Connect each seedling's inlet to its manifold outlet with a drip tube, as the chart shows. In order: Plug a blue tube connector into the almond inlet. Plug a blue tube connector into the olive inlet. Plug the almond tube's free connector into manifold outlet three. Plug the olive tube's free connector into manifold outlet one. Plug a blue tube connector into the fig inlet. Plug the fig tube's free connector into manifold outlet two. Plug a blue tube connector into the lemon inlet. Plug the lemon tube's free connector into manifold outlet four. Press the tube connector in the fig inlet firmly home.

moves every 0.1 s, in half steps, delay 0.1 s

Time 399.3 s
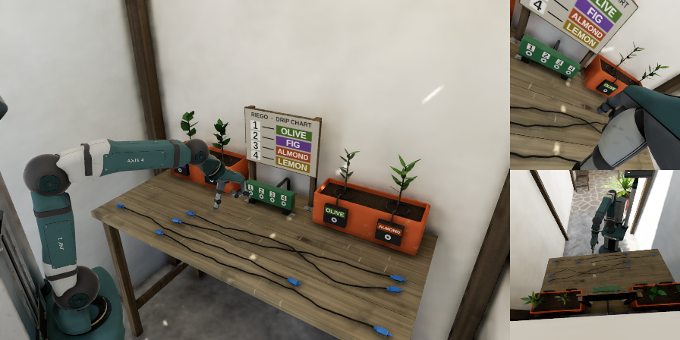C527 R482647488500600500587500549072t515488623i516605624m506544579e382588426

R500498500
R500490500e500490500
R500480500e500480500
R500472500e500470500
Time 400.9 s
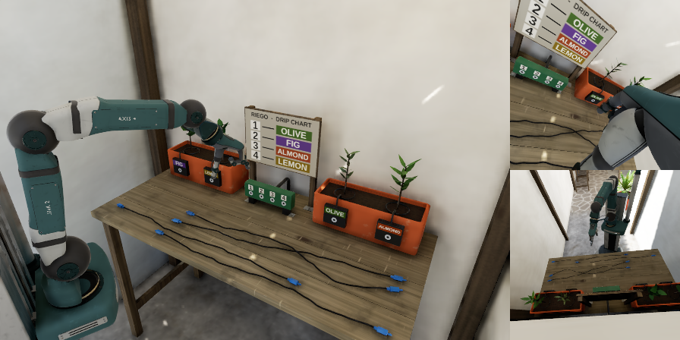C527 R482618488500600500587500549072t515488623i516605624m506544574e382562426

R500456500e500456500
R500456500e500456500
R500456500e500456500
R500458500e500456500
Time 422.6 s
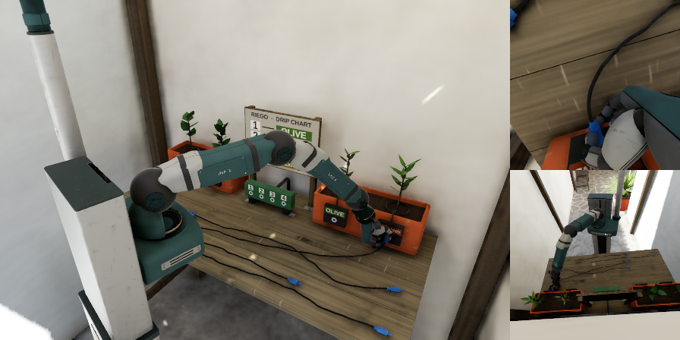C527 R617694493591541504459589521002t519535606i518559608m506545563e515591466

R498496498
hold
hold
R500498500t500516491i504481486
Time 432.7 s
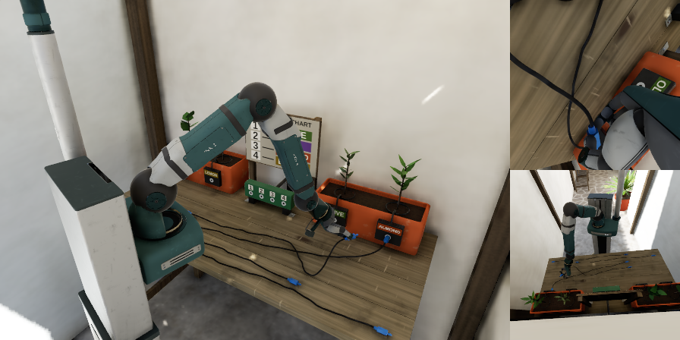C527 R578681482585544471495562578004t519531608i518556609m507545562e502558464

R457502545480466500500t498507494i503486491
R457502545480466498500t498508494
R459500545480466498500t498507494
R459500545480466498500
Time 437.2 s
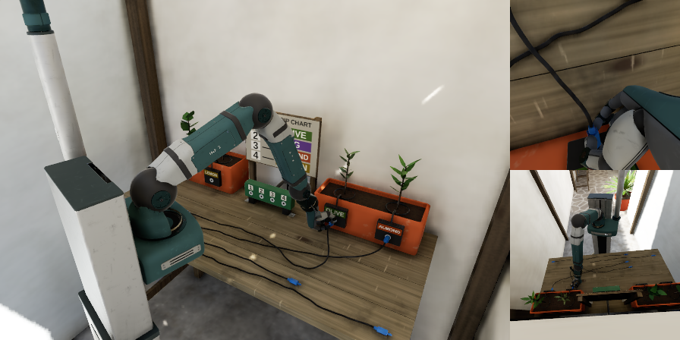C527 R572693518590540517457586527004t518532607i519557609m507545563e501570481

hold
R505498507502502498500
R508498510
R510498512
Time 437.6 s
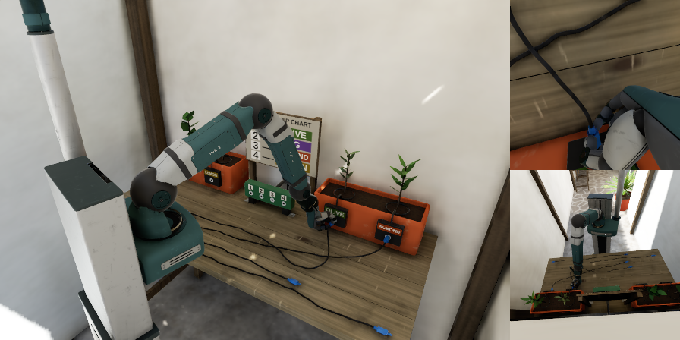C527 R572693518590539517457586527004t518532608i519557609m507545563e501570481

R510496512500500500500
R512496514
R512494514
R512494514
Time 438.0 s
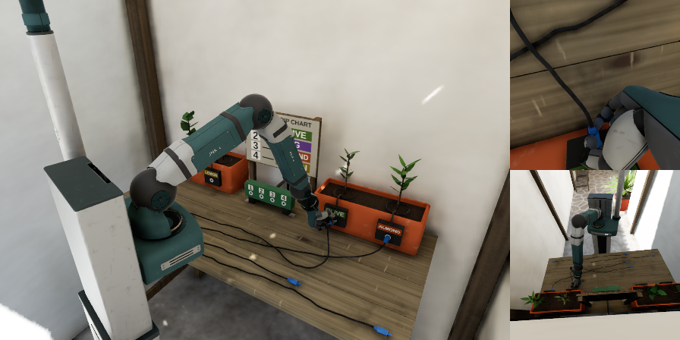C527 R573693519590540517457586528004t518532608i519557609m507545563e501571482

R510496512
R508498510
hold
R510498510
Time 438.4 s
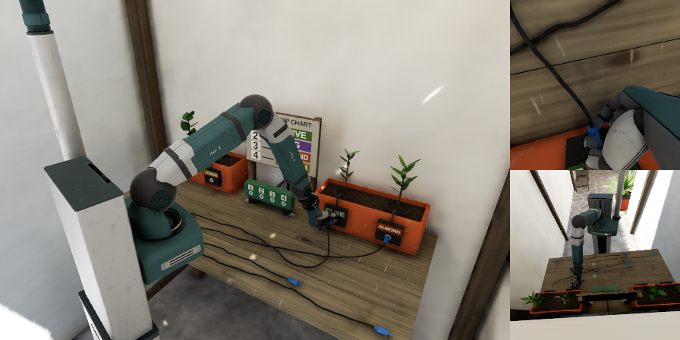C527 R573693520590540517457586528004t518532608i519557609m507545563e501571482

R513496508
R511496506
R508496503
R504496501
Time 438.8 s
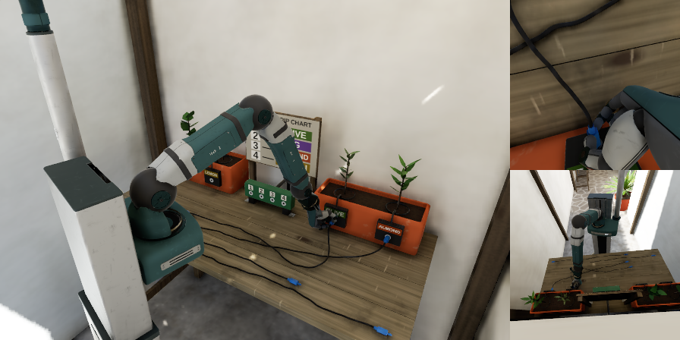C527 R574694520590540517457586528004t518532608i519557609m507545563e501571482

R500498498
R498498498
hold
hold
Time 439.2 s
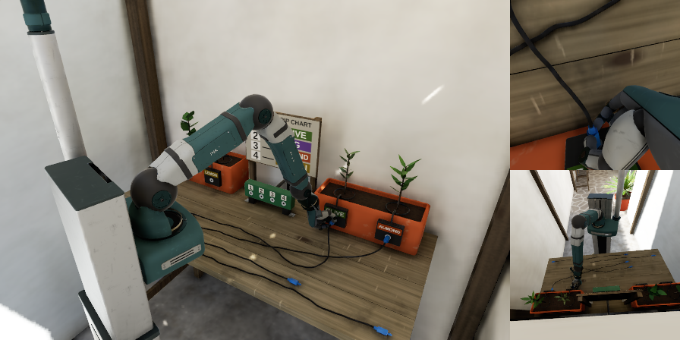C527 R573694520590539517457586528004t518532608i519556609m507545563e501571482

Rt499512494i503485490
Rt500502499i501497499
Rt500498500i500502500
Rt500496500i499504500
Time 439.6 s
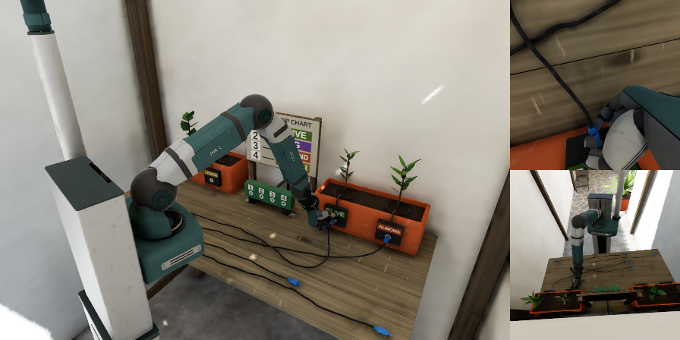C527 R573693520590539517457586528004t518532608i519557610m507545563e501571482

R500500498t499493500i498510499m500500502
Rt499490500i498513498m500499506
Rt499497499i499508498m500498507
Ri500503499m500499507
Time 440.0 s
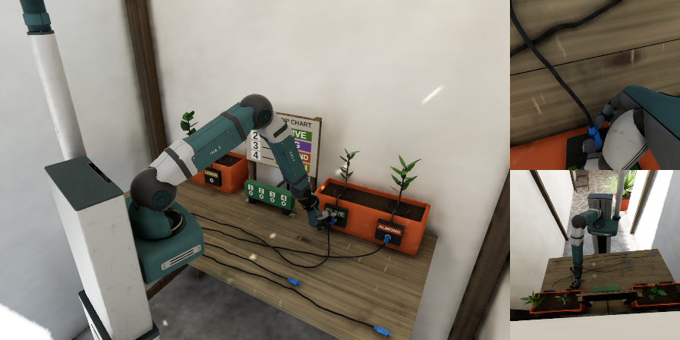C527 R573693519590539517457586528015t517525608i517566609m507544565e501571482

R489494496i500499500m500500506
R457478488500498500500t500502499
R433460478
R428442462504502501500
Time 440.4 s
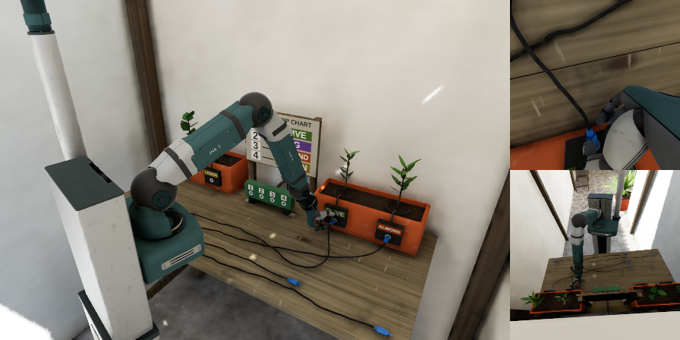C527 R570692518590539517457586528016t517525607i517569608m507543573e499568481

R432440459508512503500
R437458478515520509500
R439482499520526512500
R441496514524530515500
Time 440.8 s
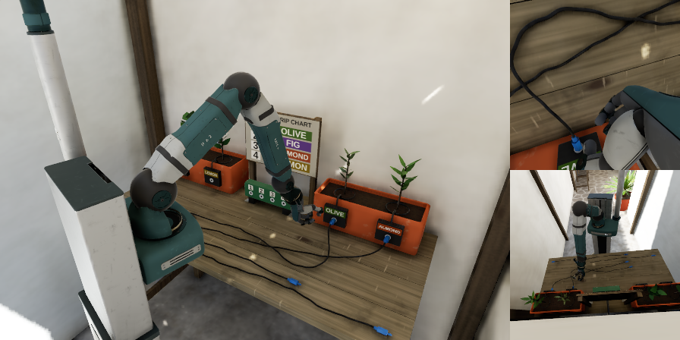C527 R555681512590541514457583535016t517526607i517568608m507544574e491554478

R442500518524530515500m500500501
R442500518524528515500
R442500518524528515500
R441500520523528516500
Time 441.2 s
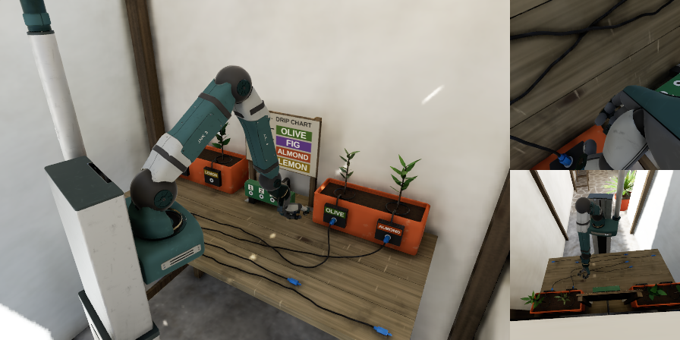C527 R544681514588548503459571557015t517526606i517568608m507544574e486551480

R441500520523528516500
R441500520523528516500
R441500520523528516500
R443500520523526518500
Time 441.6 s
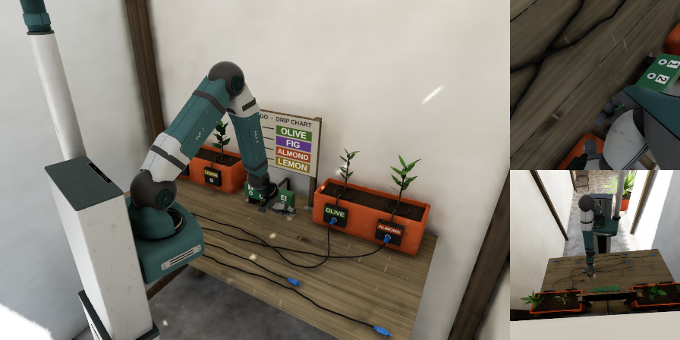C527 R530681518580560494466553578015t517526606i517568608m507544575e480548483

R442500518523526518500
R442498518523526518500
R442498518523526520500
R442500518522526522500
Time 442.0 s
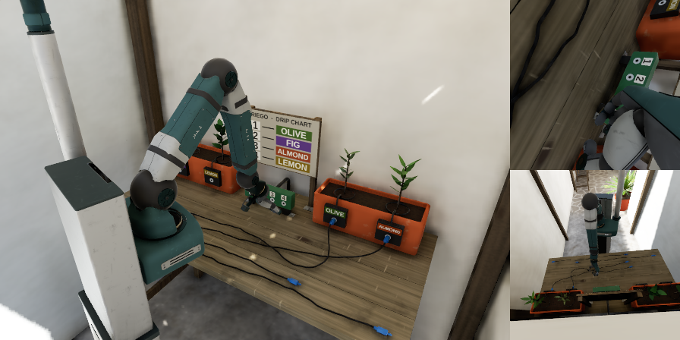C527 R520682521571570491475538589015t517526606i517568608m507544575e477547484

R444500518522526522500
R444500516522526522500
R444500516520524522500
R444500516520524522500
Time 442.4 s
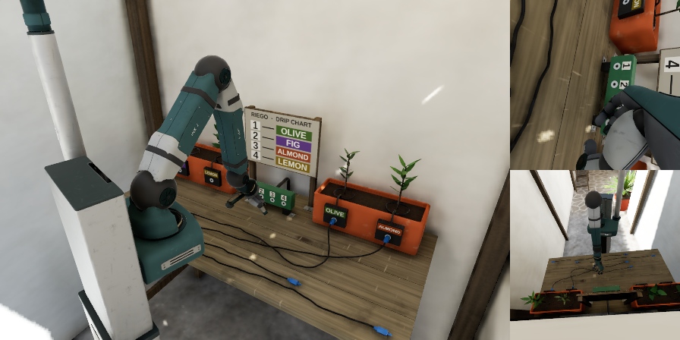C527 R506682524556582490490518598015t517526606i517568608m507544575e471545487

R444500516520524524500
R442502516520526524500
R444502516520524524500
R445502514520524526500
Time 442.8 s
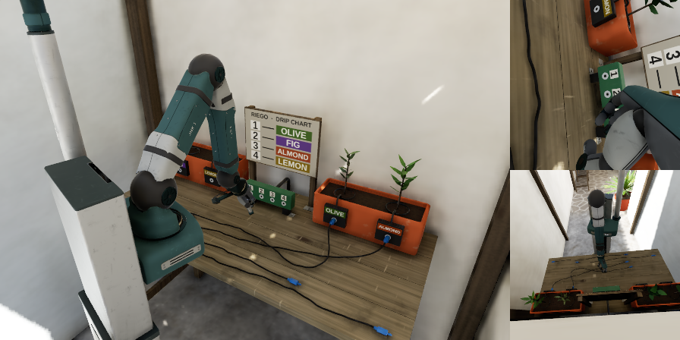C527 R496682527542591494504505600015t517526606i517568608m507544575e468545488

R445500514520524526500
R443500514520524526500
R443502514519522528500
R444502516517522528500
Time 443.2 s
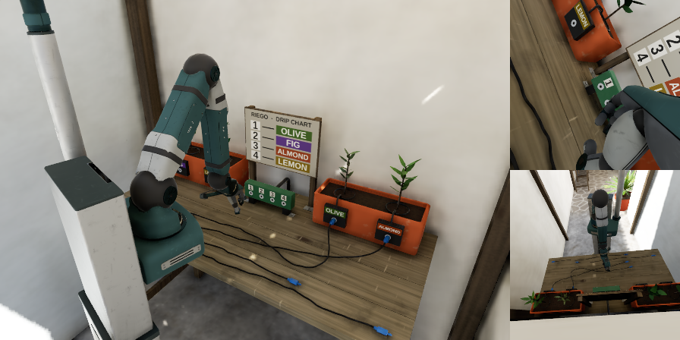C527 R484683530524597501521494598015t517526606i517568608m507544575e464545491

R444502516517522530500
R443502514517522530500
R443502514517522530500
R445502514517520530500
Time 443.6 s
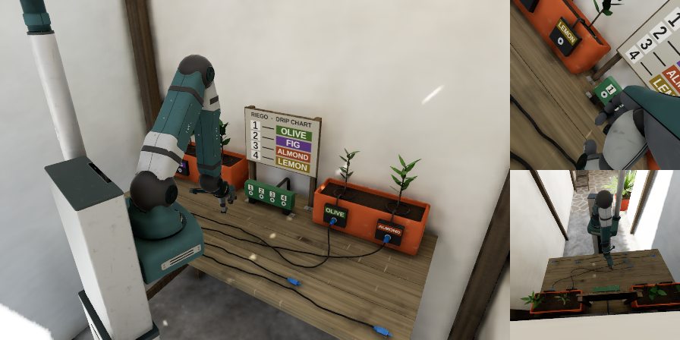C527 R471683534503599512541488591015t517526606i517568608m507544575e459547496

R443504514515520531500
R443504514515520531500
R441506514514520533500
R434514514514518535500
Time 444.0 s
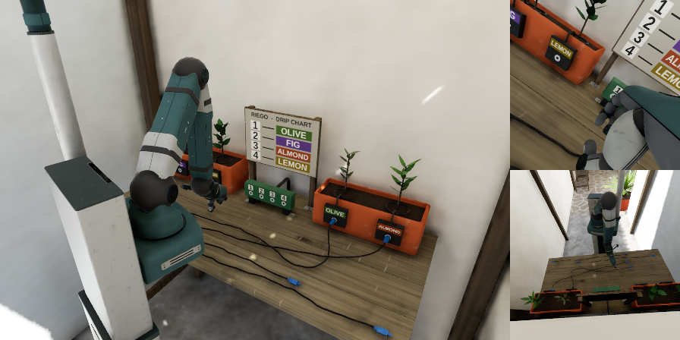C527 R460684537486597522554489583015t517526606i517568608m507544575e455549499

R427528519512514533500
R419550522509506528500
R421564522506498521500
R434566518504492513500
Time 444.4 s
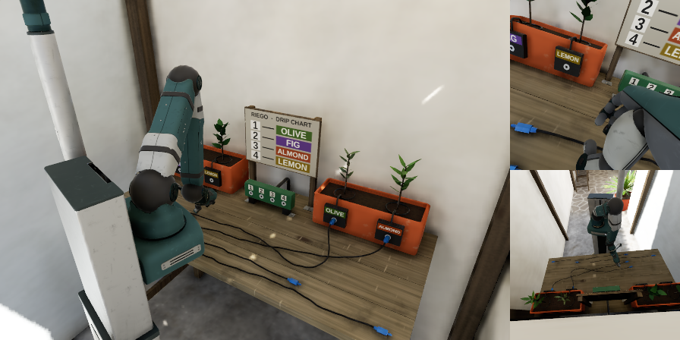C527 R443691541466588532564496577015t517526606i517568608m507544575e446562511

R453552512501492504500
R477528504
R492508501500498500500
hold
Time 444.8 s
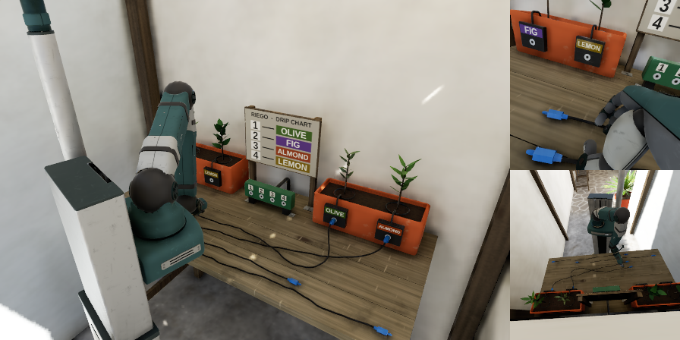C527 R435700543462587531560498580015t517526606i517568608m507544575e442569516

hold
hold
hold
B493500500
B481500500
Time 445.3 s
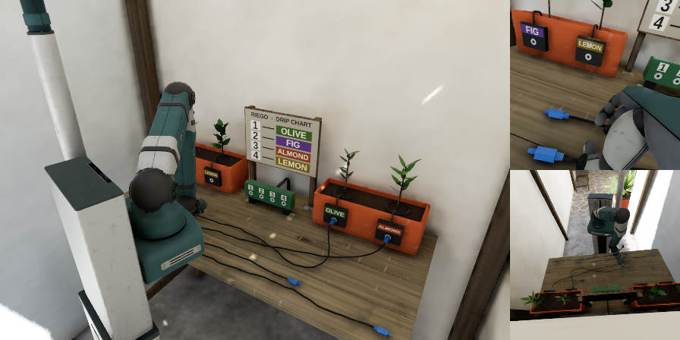C527 R435700543461587531560498580015t517526606i517568608m507544575e441569515

B470500500
B470500500
B481500500
hold
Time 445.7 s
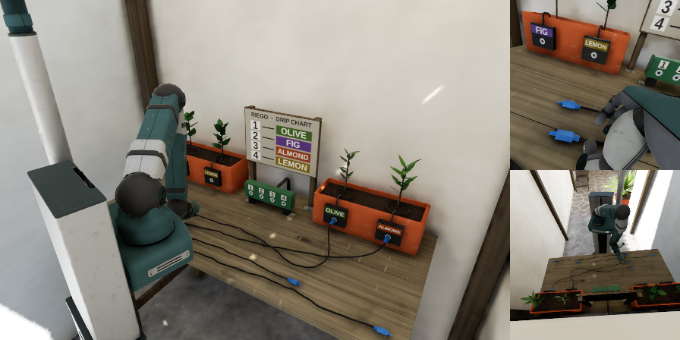C527 R427699536462587531560498580015t517526606i517568608m507544575e434569510

hold
hold
hold
hold
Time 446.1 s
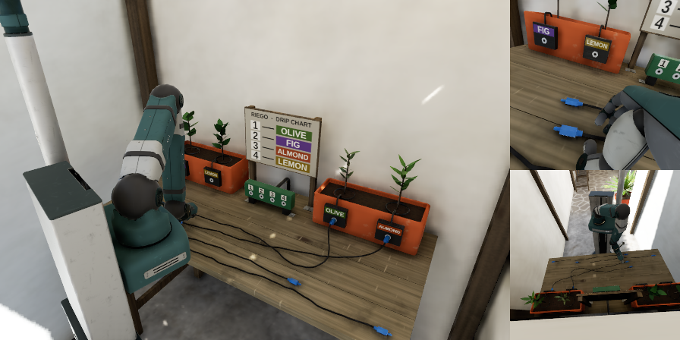C527 R427700536462587531560498580015t517526606i517568608m507544575e433569509

hold
hold
hold
R487506516500496500500
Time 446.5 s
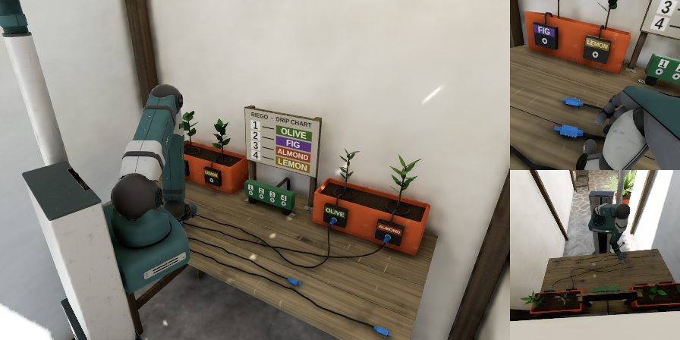C527 R427700536462587531560498580015t517526606i517568608m507544575e433569509

R474514532500492500500
R469526537500490500500
R472534531500492500500
R484538519
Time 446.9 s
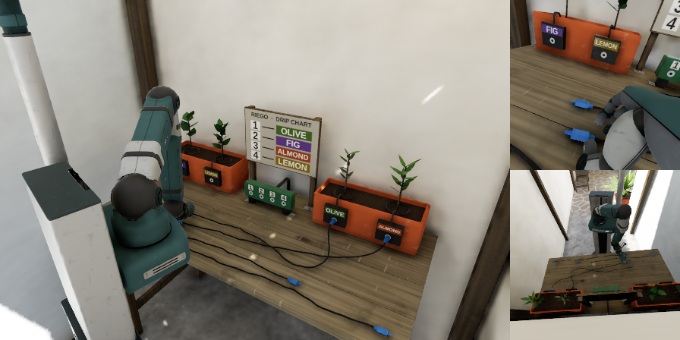C527 R422703541460587529557498582015t517526606i517568608m507544575e430571510

R494532509500498500500
R498518502
R500508500
Rt500504501i500495500
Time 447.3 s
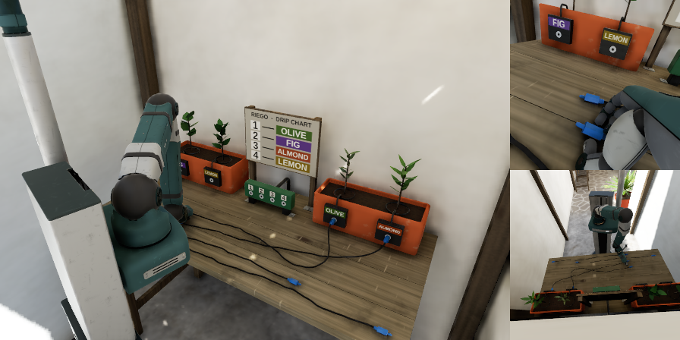C527 R420708543460587528555498584015t517526606i517568608m507544574e428577512

hold
Ri501495500
Ri501495500
Ri500495500
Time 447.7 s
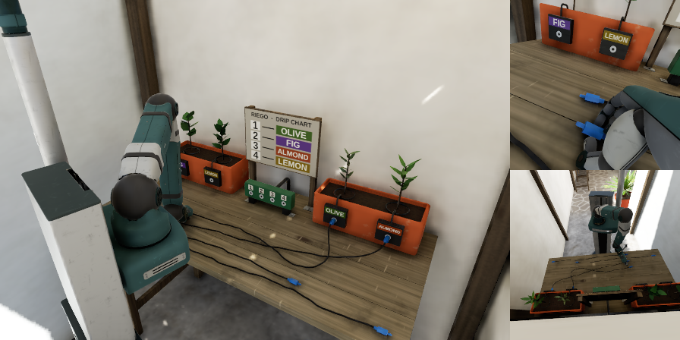C527 R420708543460587528555498584010t518529606i518564608m507544574e428577512

Rt499498500i500495500
Ri501495500
R500506500t499501500i500498499
Rt500506499i501496498m500500498
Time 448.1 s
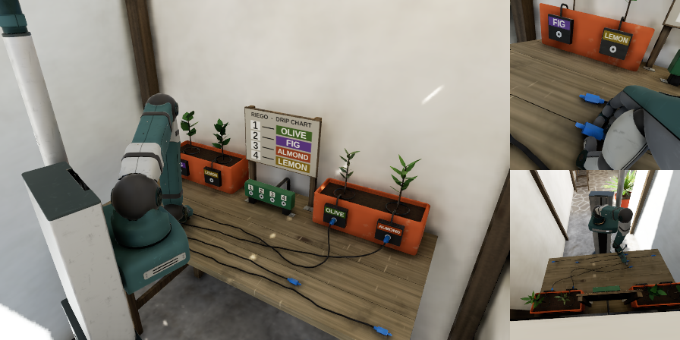C527 R420708544460587529555498584008t518528606i518559608m507543574e428577512

Rt500510497i501493495m500500497
R500502500t500509497
R500494502t500509497i502491496m500500497
R500482500t499508497m500500497
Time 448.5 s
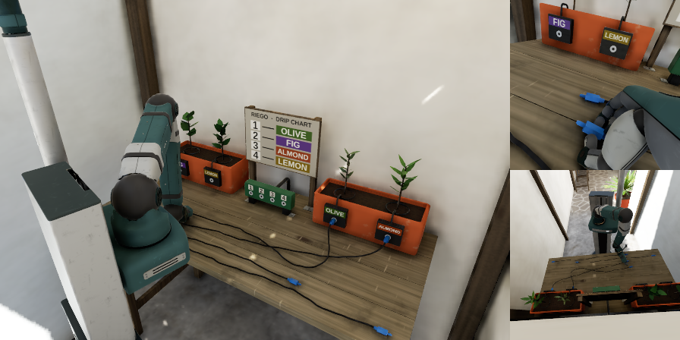C527 R420708543460587528555498584004t519532605i519558606m507544571e428577512

R500470500t499507497i501492497m500500497
R500462500t499503498i500495498m500500497
R500456500t500502499m500500497
R500462500i501495498m500500497
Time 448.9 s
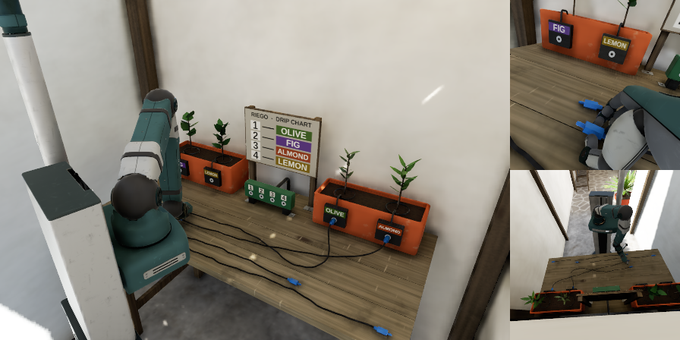C527 R420702544460587528555498584004t518533606i518559607m507544567e428570509

Rm500500497
Rt500502498
R500500500
Rm500501499
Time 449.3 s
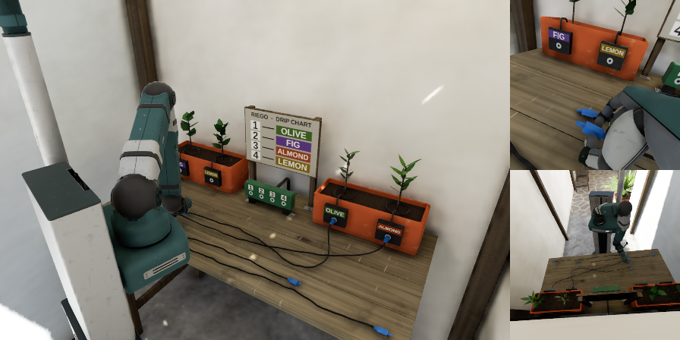C527 R420699544460587528555498584004t518533607i518559608m507544564e428567508

R513484498497506504500t500505497i501492497
R535456498494516509500t500508495i502490495
R553438500490526512500
R564436497487532516500t500511494i502488494
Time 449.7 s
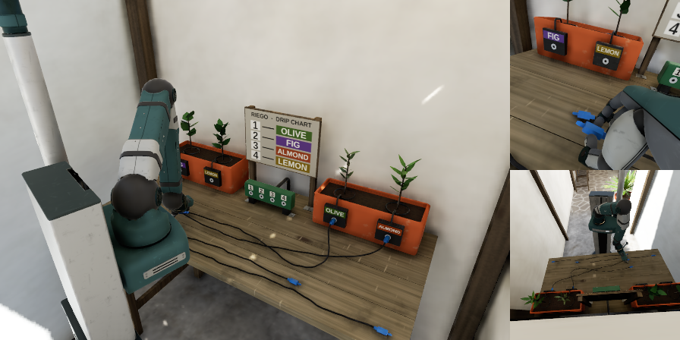C527 R424693544459586529561502579004t518533606i518558608m507545563e432558502

R569448498487536518500
R571460499487536518500t501513493i503486493
R571472499487536516500t501515492i503484492
R572480497487536516500t502517490i504483490
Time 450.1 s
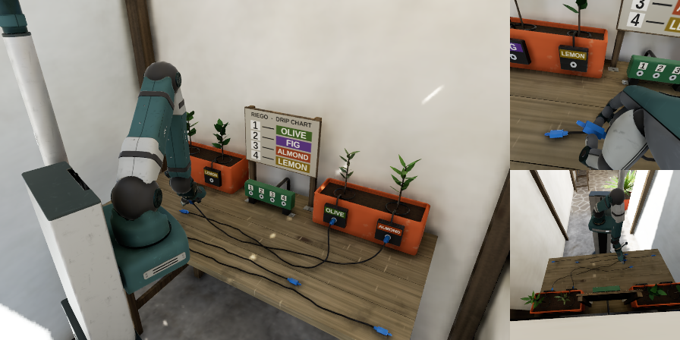C527 R436684543456584532576516564003t518533606i518558607m507545563e437549494

R572488497489536516500t501516491
R572494497489536516500t501517491
R572498497489536516500t501513493i502490493
R572500497489536516500t501511494i502491494
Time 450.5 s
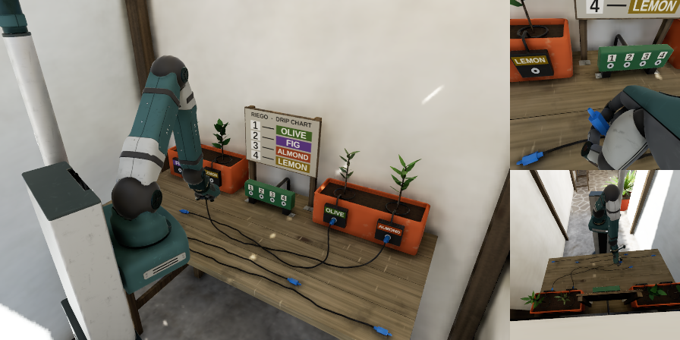C527 R450681543454581536586530541000t519539603i520550604m507545563e444545489

R574500497489536516500t501512493i502489493
R574500495489536514500t501509495i502492495m500500499
R574500495491536515500t501508495
R574502495491538515500t502514492i503487492
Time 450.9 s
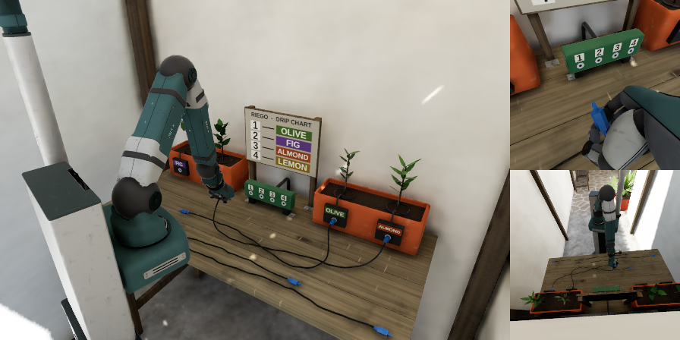C527 R464680543455579542589543515000t519540604i520550605m507545563e450545487

R574500495491538515500t502516490i503485491m500500501
R574500495489536514500t502518488i504483489m500500501
R576500496489536514500t502519487i504483487
R576500496489538514500t502521487i504482487
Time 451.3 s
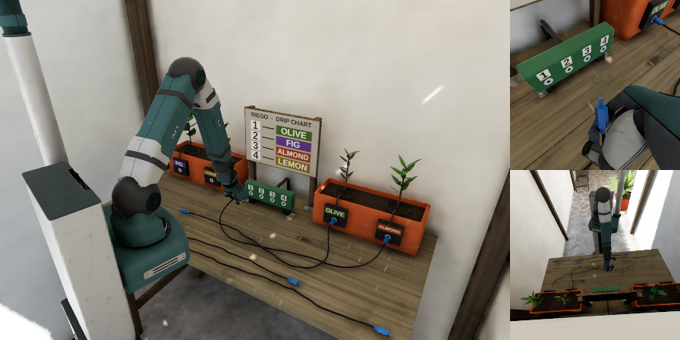C527 R478681543458577549584553489000t519540605i520550606m507545563e456546485

R556500496492528511500
R527500497t502518489i503485489m500501498
R509500498t501513491i502489492m500501497
R502500498500500500500t501508494i502494495
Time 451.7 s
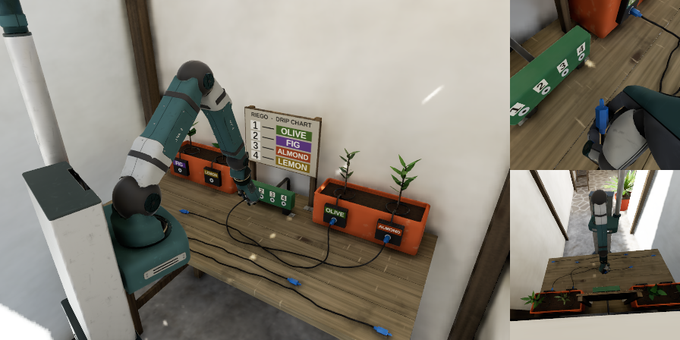C527 R489681543462577552576558471000t518541606i520550607m507545562e461548484

Rt500504496i501497497m500501498
Rt500500499i501501500
Rt499499499i500501500m500499502
Ri500501500m500498505
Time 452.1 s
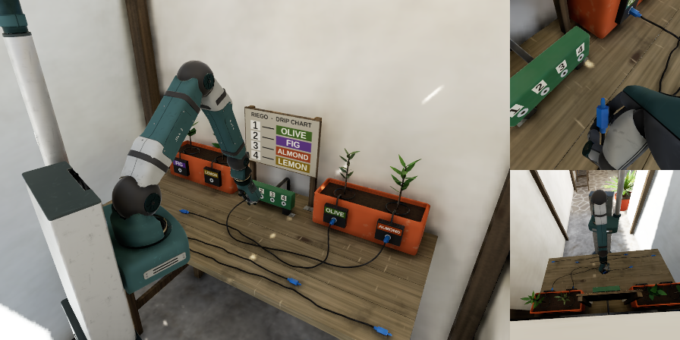C527 R489681542462577552576558470000t518540605i520551607m507546559e461548484

Rm500498506
Rt501505497i501496497m500499506
Rt502513492i502488492
Rt504520486i504483486m500500501
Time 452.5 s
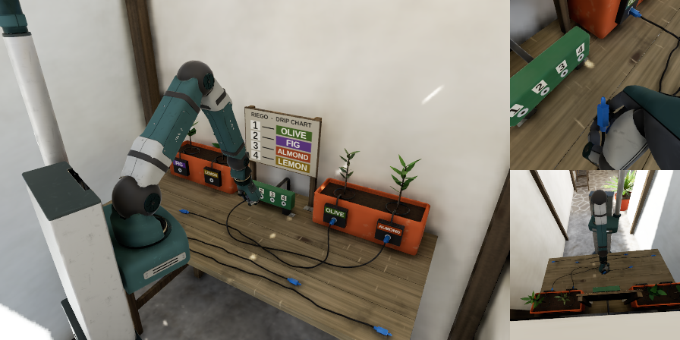C527 R489681542462577552576558470000t518540604i520551606m507544566e461548484

Rt503517489i503485489m500500497
Rt502512492i502490493
Rt502507495i502494496
Rt501503498i501498499m500500497
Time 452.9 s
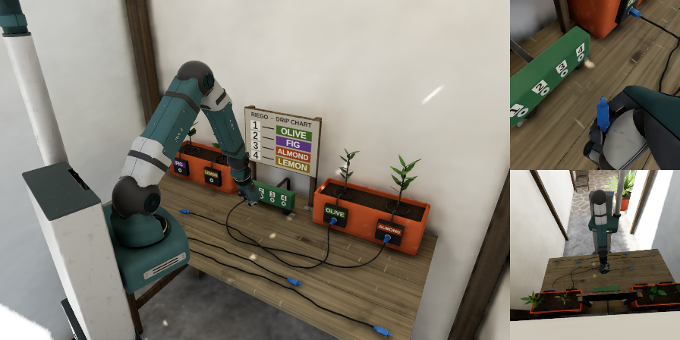C527 R489681542462577552576558470000t517541605i520550606m507544565e461548484

Rt500498500i500502501
R498514502509494494500t500498500i500503501m500501498
R495530503519488483500t500498500i500502501m500500502
R491542504524486478500t501501499i501499499m500500504
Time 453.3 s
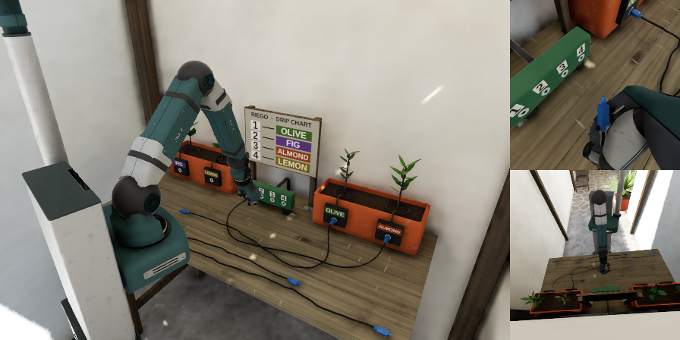C527 R489681543463576553577557473000t517539605i520552607m507544562e461549485

R493542505527486474500t502510494i502490494m500499505
R493544505527486474500t503518489i504483488m500500502
R493548503527486472500t503518488i504484488m500501499
R491556502525486474500t503517489i504483488m500500497
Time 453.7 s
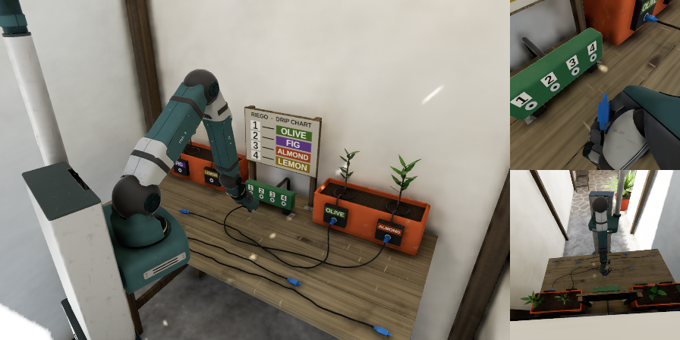C527 R488690544469572562588546491000t518540604i519551606m507544566e464556490

R493564503520488477500t503519488i504482487m500500497
R496562501515494486500m500501498
R498554500507498493500m500501499
R500532500t502514492i503488490m500500501
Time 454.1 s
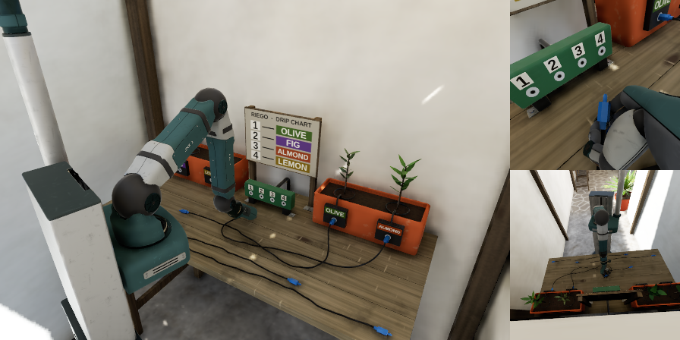C527 R487702545474567570594533504000t518541605i520550607m507545563e468572498

Rt501499499i500505498m499500504
R500502498t499484502i497520501m499497508
Rt499482503i497522501m499499509
Rt499483503m500500508
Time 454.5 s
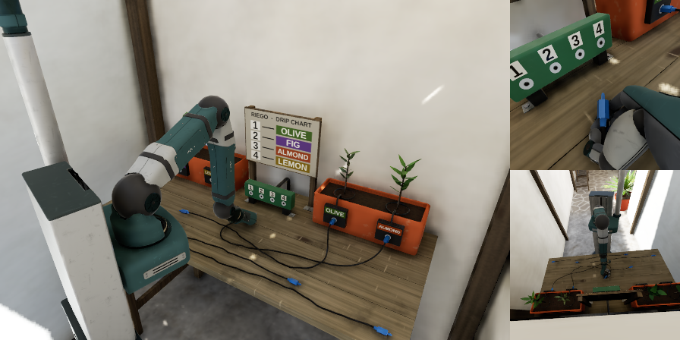C527 R487706545474566570595532504000t518539604i519555606m506544566e469576500

R500502500500500500500t500491502i499510501m500501507
Rt500496499i499507501m500501505
Ri499506501m500501504
Ri498505501
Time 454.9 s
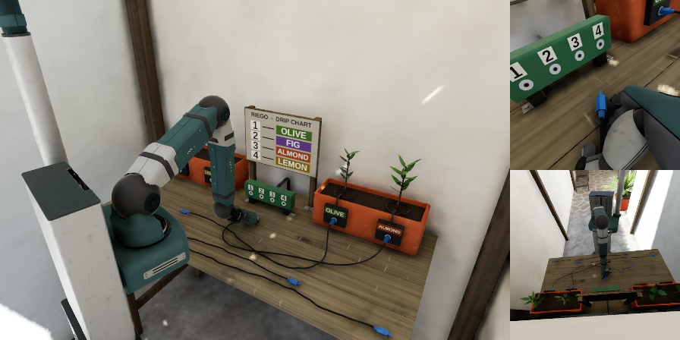C527 R487705545475566571595531505020t517522608i517570607m506543575e470576500

hold
Ri498504501
Rm501500500
Rm500500499
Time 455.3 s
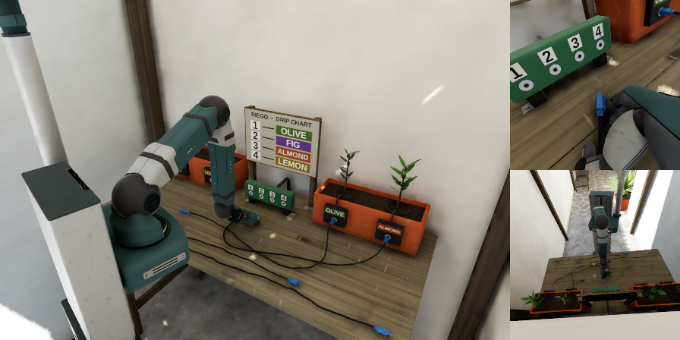C527 R487705545475566571595531505021t517522606i517572607m506544577e470576500

hold
Ri499504501m500500498
hold
Rm500500498
